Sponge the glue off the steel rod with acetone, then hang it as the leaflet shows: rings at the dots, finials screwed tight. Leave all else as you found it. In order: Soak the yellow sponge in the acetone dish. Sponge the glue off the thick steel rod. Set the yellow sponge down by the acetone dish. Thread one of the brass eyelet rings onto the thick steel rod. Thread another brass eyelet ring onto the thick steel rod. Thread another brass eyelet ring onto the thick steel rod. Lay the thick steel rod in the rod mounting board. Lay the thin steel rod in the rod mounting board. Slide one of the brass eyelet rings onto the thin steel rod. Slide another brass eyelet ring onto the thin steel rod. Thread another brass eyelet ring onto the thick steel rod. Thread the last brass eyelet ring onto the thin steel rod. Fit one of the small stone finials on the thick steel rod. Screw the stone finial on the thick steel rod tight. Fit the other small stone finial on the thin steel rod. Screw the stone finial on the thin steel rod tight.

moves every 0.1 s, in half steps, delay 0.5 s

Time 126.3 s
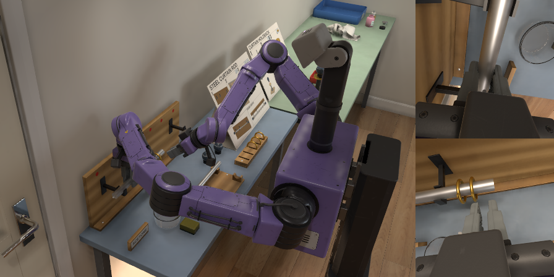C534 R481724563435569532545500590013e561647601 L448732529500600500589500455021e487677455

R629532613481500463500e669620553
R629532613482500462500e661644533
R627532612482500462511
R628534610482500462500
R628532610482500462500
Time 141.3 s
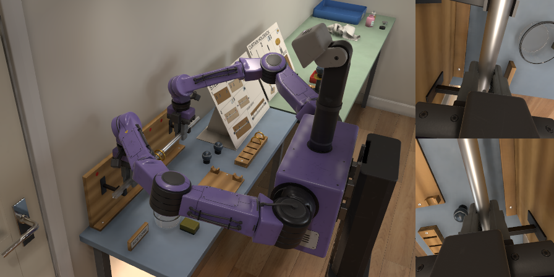C534 R485734601500600500411500545017e566664616 L448732529500600500589500455021e487677454

R495500487 L503500499
R487500472
R479500457
R475500447
R476498450
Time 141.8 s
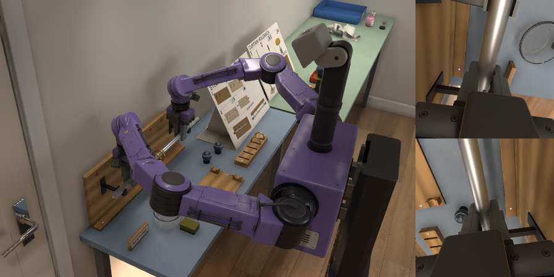C534 R484734600500600500411500545017e565664616 L448732529500600500589500455021e487677454

R480498458e476504482
R487498469
R492498483
R497498491
hold
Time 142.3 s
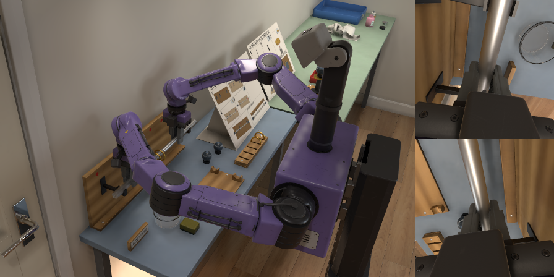C534 R481734594501600500411501545017e562664613 L448732529500600500589500455021e487676454

hold
L501498498
hold
hold
hold
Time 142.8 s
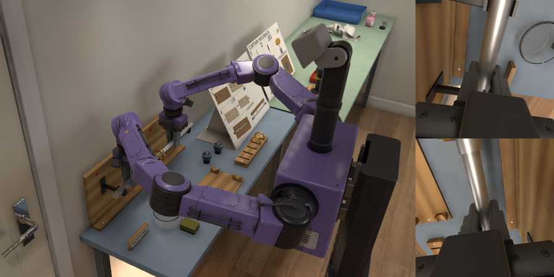C534 R479734589500600500411500545017e558664610 L448732529500600500589500455021e487677454

hold
hold
hold
hold
R501500498500500500523 L501498498500500500524
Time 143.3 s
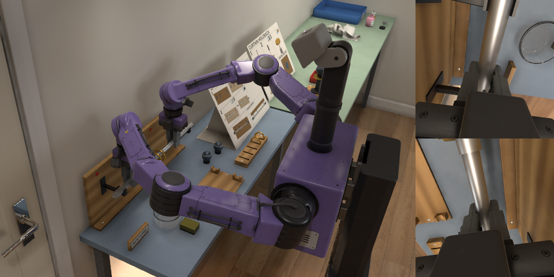C534 R478734589500600500411500545017e558664610 L448732529500600500589500455021e487676454

hold
L500500500
hold
hold
R500490500 L502494501
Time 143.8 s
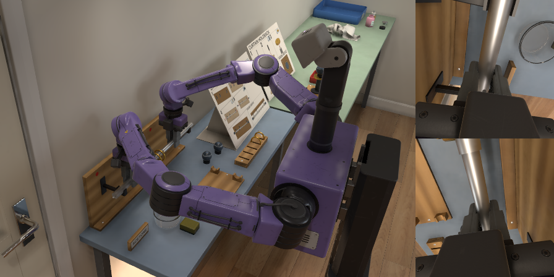C534 R478734589500600500411500545017e558664610 L448732529500600500589500455022e487676454

R500474500500500500480 L502482501
R499452494498508506500 L502458497502500501500
R498434484494524516500 L502434489504498501500
R497440469490546529500 L501434462512494496500
R496460456487566542500e557468526 L503454425524488492500e497494387
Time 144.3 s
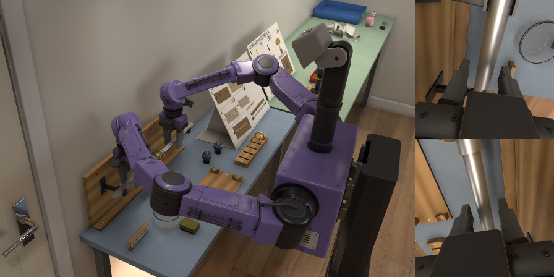C534 R479734589500600500411500545040e558664610 L448732529500600500589500455045e487677455

R494484448484580549500e560474529 L503482389534482489500e500520339
R493498442483586554500e556472521 L500502367541478486500e515538313
R493500442482588555500e545462504 L501510359543476486500e534546310
R496500445481588557500e531452487 L502514357543476486500e555550318
R499498448481588557500e514442468 L502512357543476486500e571550331
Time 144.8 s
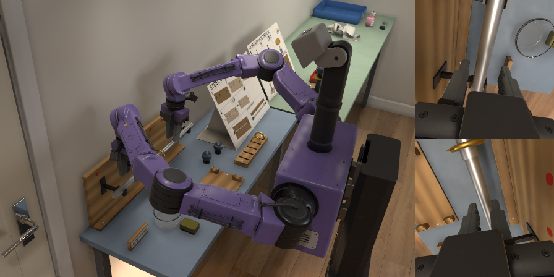C534 R478724586490600497419494558020e562659610 L449723526501600503590501457045e487672452

R500498447479588556500e493440449 L501514356543476486500
R500498450479586556500e473444436 L500512360543478486500
R501500452479586556500e456452422 L499512369539480488500
R501498460484574549500e450464423 L499510393531484490500
R500498471488558540500 L500506425522488493500
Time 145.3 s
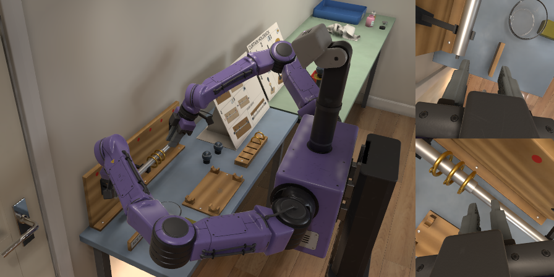C534 R477723575454589504472481594020e572652613 L449723500506595532596503472045e491678417

R500498483491538528500 L500504457513492495500
R500500493 L499502480
R501500498
hold
L501500498500500500500
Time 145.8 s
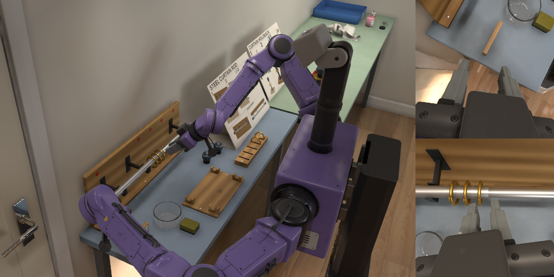C534 R477723566434569528533494594020e567641601 L449725475507582557599501486045e508686391

hold
R499502502
R493506503
R484512506
R474520509
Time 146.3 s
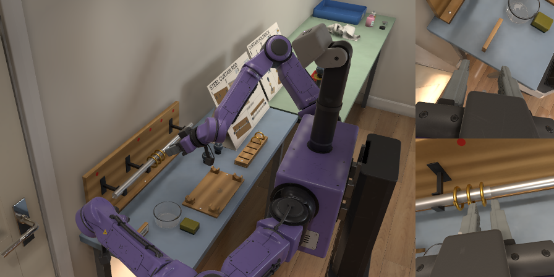C534 R477723564431564534545500589020e563640595 L449726471507579561599500489045e513687387

R469526513
R472526513
R478522512
R487514508500500500500
R492506504500500500480
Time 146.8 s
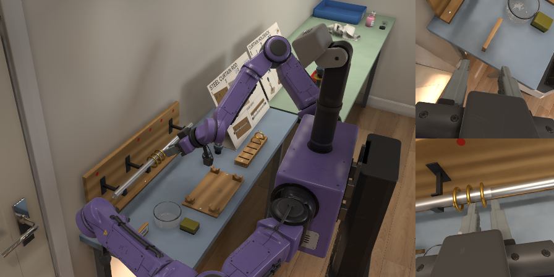C534 R476724565431564534545500589020e562640595 L449726471507579561599500489045e513687387

R498500499
R498498496
hold
R499500497
hold
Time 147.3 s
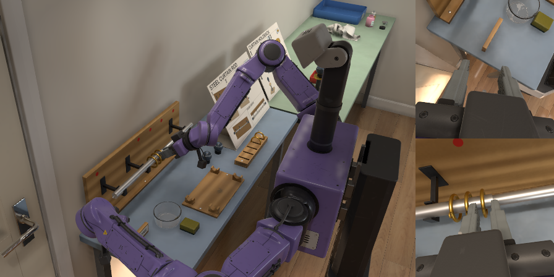C534 R471729567432564534545500589020e558644594 L449726471507579561599500489045e513687387

hold
hold
hold
R504492508
R510488517
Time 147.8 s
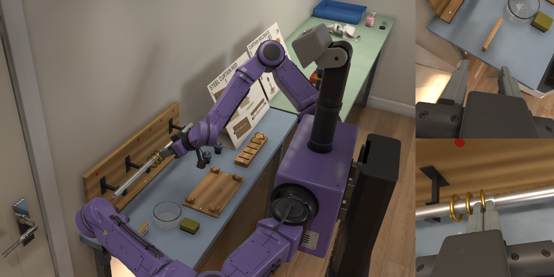C534 R470729566432564534545500589005e558644594 L449726471507579561599500489045e513687387

R521488536e531496533
R531492554e542500545
R535498569e552504555
R538500576e557506555
R540500577e561508556
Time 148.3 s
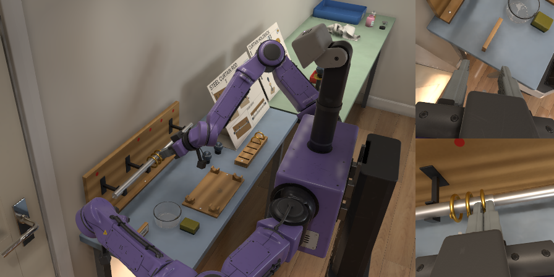C534 R471728567431564534545500589005e558644594 L449726471507579561599500489045e513687387

R541500576
R539500575
R537500573
R532500563
R525502548
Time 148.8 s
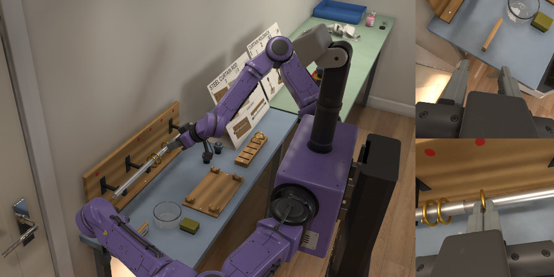C534 R477727579431564534544500590005e567644603 L449726471507579561599500489045e513687387

R516508530
R508514513 L500500500
hold
R500508500500500500511
hold
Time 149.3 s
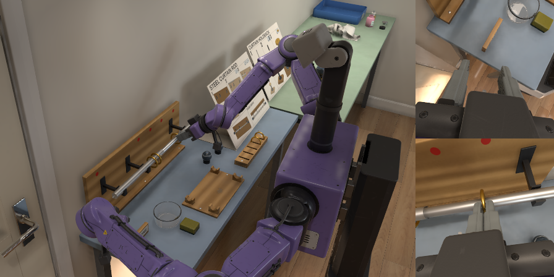C534 R484727593431564534545500590005e580646613 L449726471507579561599500489045e513687387

hold
hold
R509492497
R516482487
R516474465
